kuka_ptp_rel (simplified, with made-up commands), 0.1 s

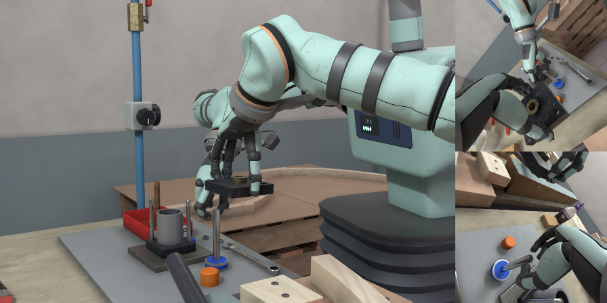R joints 81 32 -68 106 75 -82 75, 473 62 104, -1 0 -100, 76 66 -1, 14, tips 14 21 91, 14 58 91, 5 36 62. L joints 61 71 -35 108 129 -86 -2, 477 202 195, 0 0 -100, -28 96 0, 66, tips 12 1 105, 20 -78 106, 6 -78 105. Torso joints 222. Base. Camera 705 865 346, -30 -94 -15, -95 31 0

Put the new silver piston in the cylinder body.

R: PTP_REL {A1 -0.06, A2 -0.08, A3 -0.04, A4 -0.06, A5 -0.12, A6 0.05, A7 0.00}
R: GRIP(9.7)
R: SET_thumb({thumb_x 0.0, thumb_y 4.8, thumb_z -0.1})
R: SET_index({index_x 0.0, index_y -4.5, index_z -0.5})
R: SET_middle({middle_x 1.0, middle_y 0.0, middle_z -1.1})
L: GRIP(51.1)
